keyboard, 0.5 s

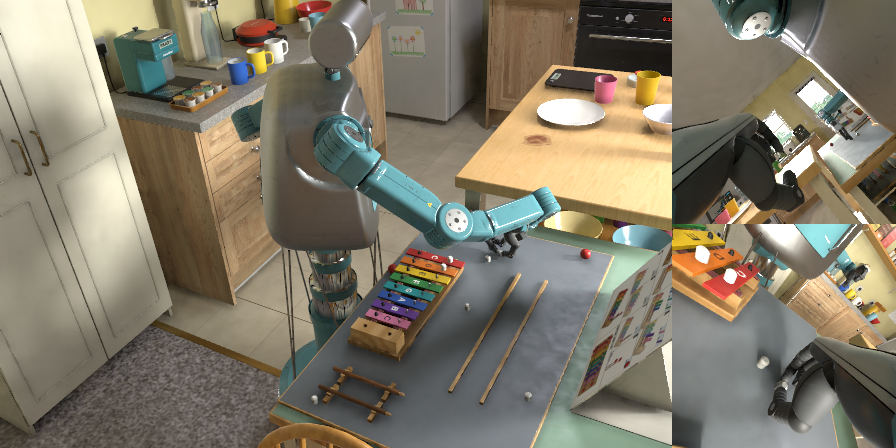R 347 1087 1460, 0 100 0, -66 0 75, 3, tips 18 33 107, 18 58 109, 7 44 74. L 17 917 1909, 61 64 -46, -51 76 39, 19, tips 16 -23 106, 17 -71 108, 7 -44 74. Base. Camera 1098, -5 54 84, 100 9 0

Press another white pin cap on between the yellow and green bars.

R> a1 r9 s1 x3 thumb 0 6 -4 index 1 -8 -5 middle 0 0 -5
